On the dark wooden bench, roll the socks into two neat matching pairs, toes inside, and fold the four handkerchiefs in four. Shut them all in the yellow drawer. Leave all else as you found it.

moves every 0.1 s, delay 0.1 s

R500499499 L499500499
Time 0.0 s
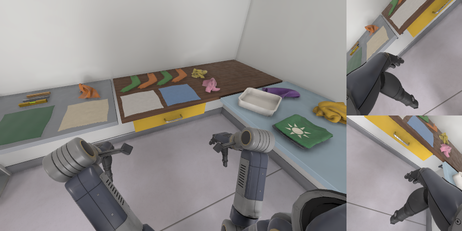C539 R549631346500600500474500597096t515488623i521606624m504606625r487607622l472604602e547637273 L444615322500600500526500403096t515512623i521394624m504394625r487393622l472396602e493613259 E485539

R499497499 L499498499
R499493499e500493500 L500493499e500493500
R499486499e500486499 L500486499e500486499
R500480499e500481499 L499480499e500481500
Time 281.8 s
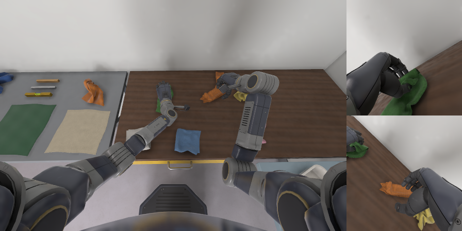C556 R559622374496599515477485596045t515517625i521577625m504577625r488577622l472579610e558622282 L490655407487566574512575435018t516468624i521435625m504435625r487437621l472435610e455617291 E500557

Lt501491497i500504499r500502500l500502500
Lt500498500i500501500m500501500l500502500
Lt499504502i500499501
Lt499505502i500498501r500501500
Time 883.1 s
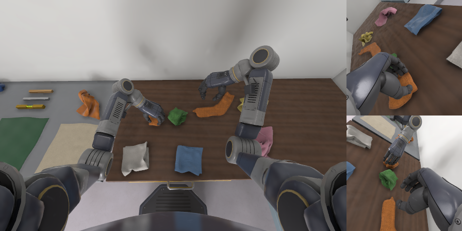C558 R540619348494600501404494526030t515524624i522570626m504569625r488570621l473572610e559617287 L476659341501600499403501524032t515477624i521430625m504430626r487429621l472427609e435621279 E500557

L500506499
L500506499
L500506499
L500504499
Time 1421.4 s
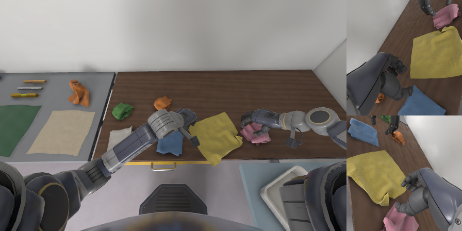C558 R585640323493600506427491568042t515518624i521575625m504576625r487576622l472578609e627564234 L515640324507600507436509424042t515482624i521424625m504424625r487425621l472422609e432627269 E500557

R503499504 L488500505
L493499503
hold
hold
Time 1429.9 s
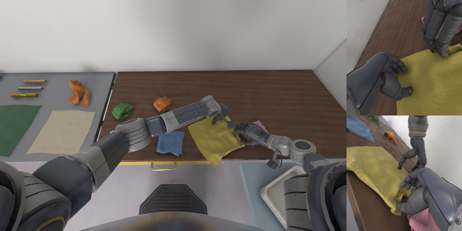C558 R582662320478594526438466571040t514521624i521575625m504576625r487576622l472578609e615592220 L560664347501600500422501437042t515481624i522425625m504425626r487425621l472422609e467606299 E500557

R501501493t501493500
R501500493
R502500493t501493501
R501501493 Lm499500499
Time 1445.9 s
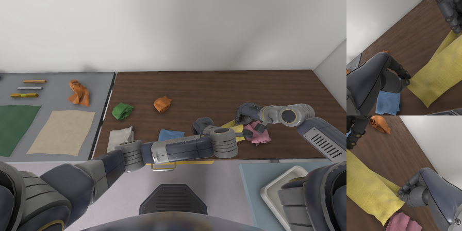C558 R577643333498600503448496585000t512541624i522550626m501551626r487546621l473549609e623582240 L534643318499600504514504401000t513461624i522451625m507451625r487453622l472451609e464618286 E500557

R498484503502503500500 L496484507502503500500
R497484504502504501500 L496483509502504500500e497494510
R498484506502504501500 L495484512503504500500
R497484507502504501500 L494485514503504501500
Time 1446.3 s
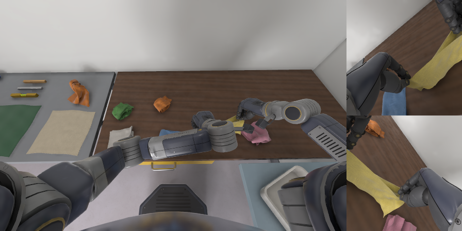C558 R576636336497600506453493588000t512541624i522550626m501551626r487546621l473549609e624580240 L533636322499600507509507401000t513461624i522451625m507451625r487453622l472451609e463616289 E500557

R496485508502504501500 L494485516503505501500
R496488509503505501500 L494487517503505500500
R497491509503505501500 L494491517503505500500
R497494508503505501500 L495494516503505500500
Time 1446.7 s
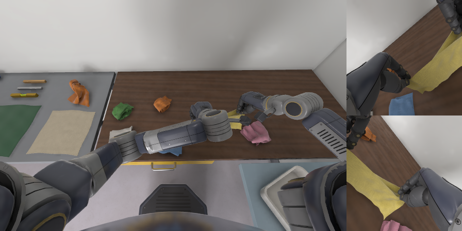C558 R575630340496599510459489591000t512542624i522550626m501551626r487546621l473549609e624581242 L531630330499599511501511401000t513461624i522451625m507451625r487453622l472451609e460615292 E500557

R497496507502505501500e500501505 L495496515502505500500
R497497507502505501500 L495498515502506499500
R498497507503506501500 L495498515503506499500
R497497506503506501500t508535479m504487493 L496498514503505500500
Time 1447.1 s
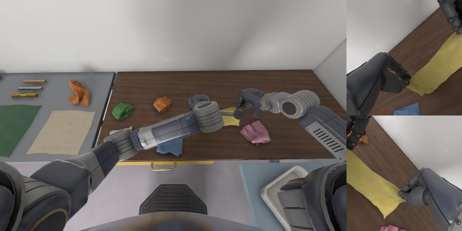C558 R574629344495599514467486593000t512548622i521545624m501553626r487546621l473549609e623582244 L529629337501599514493515401000t513461624i522451625m508450625r487453622l472451609e455615293 E500557

R497498505502505500500t508533480 L497498513502504500500
R497499505501504500500 L497499512502504499500
R498499505501503500500 L497499511502504499500e492498504
R498499504502503500500 L497499509502504500500
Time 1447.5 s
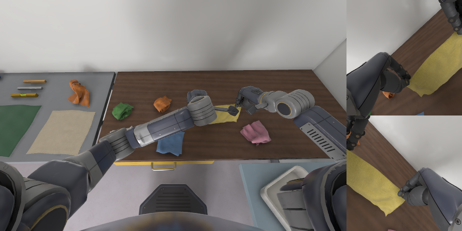C558 R573629346496599516474483595000t512549622i521545624m501553626r487546621l473549609e622585246 L528629343502599517487517402000t513461624i522451625m508450625r487453622l472451609e452614294 E500557

R498499504502503500500 L497499508501503500500
R498499503501503500500 L498499507501503500500
R498499503501503500500 L498499508501503500500
R498499503501502500500 L498499507501502499500
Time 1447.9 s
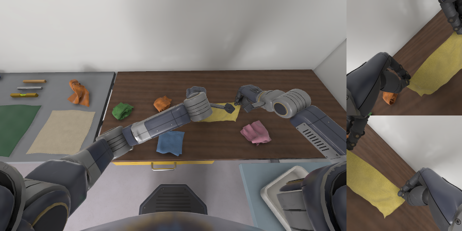C558 R573629348496598518478481596000t512549622i521545624m501553626r487546621l473549609e621588247 L528629347502598518482519403000t513461624i522451625m508450625r487453622l472451609e450613295 E500557

R499499501501501500500 L498499504501501499500
hold
hold
hold
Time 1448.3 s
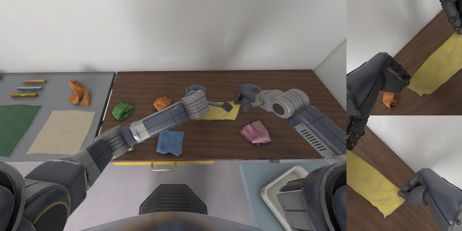C558 R573629349496598519479481596000t512549622i521545624m501553626r487546621l473549609e621588247 L527629348503598519481519404000t513461624i522451625m508450625r487453622l472451609e450614294 E500557

hold
hold
hold
hold
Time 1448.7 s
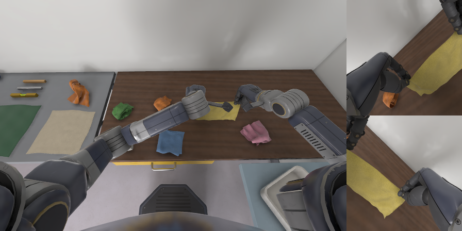C558 R573629349496598519479481596000t512549622i521545624m501553626r487546621l473549609e621588247 L527629348503598519481519404000t513461624i522451625m508450625r487453622l472451609e450614294 E500557

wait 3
R499499495499500500500 L499499495
R498499491 L499499491499500500500
R498499490 L499499489
R498499490499500500500 L499499489499500501500
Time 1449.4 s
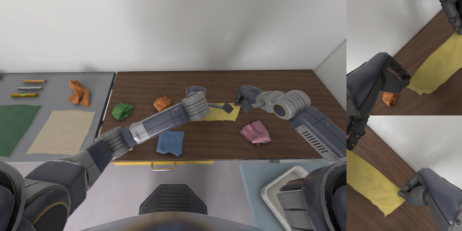C558 R573629346496598518479482596000t512549622i521545624m501553626r487546621l473549609e621588245 L527629346503598518481518404000t513461624i522451625m508450625r487453622l472451609e450614294 E500557

R499499489e501495495 L499500490
R499500489499500499500 L499500490499500500500
R499500489499500499500 L499499488499500500500
R499499488 L499499488499500500500
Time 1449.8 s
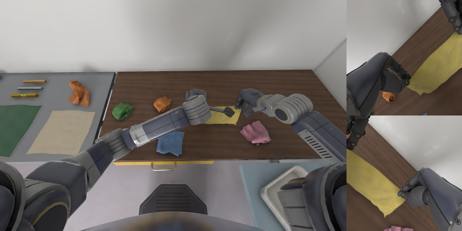C558 R573629342497599516479483596000t512549622i521545624m501553626r487546621l473549609e621587242 L527629341503599517481517403000t513461624i522451625m508450625r487453622l472451609e450615293 E500557

R498498487498500500500 L499500487498500500500
R498499487 L500499486
R499500487498500499500 L500499486498500501500
R499500486 L499499486
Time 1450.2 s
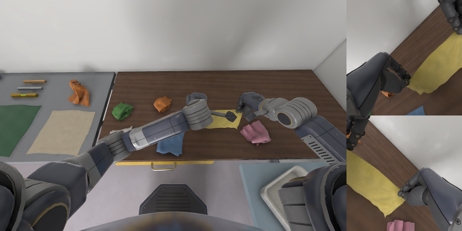C558 R572629337497599514479486597000t512549622i521545624m501553626r487546621l473549609e621587238 L528629336502599514481514403000t513461624i522451625m508450625r487453622l472451609e451616291 E500557

R499499485498500499500 L499499486498500500500
R498499484 L499500485498500500500
R498499483498500500500 L499500484498500501500e501500500
R499499483498500500500 L499499483498500501500e502500501
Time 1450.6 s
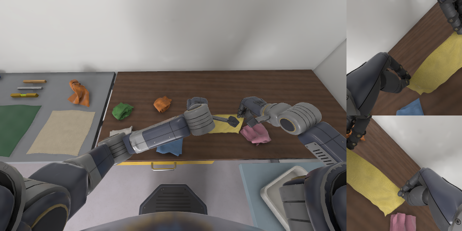C558 R572629330498599511479489597000t512549622i521545624m501553626r487546621l473549609e621586232 L527629329501599511481511402000t513461624i522451625m508450625r487453622l472451609e452617290 E500557

R499499483498500499500 L499499483498500501500e503501499
R499499483497500499500 L499500482498500501500e503502497
R499499482497500499500 L499499482497500500500e503501497
R499500482497500499500 L500499482497500500500e504501498
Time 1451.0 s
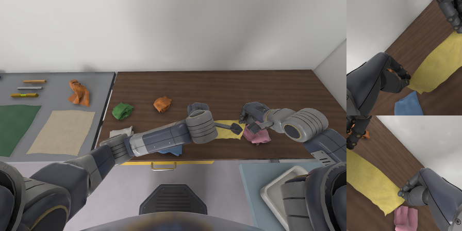C558 R572629322499600507479493598000t512549622i521545624m501553626r487546621l473549609e621584227 L527629322500600508481508402000t513461624i522451625m508450625r487453622l472451609e453617289 E500557

R499500482497500499500 L500500481497500501500
R499501481496500500500 L499501481496500501500
R499506481494500500500 L499506482493500500500
R499512484491500500500 L499513484491500500500
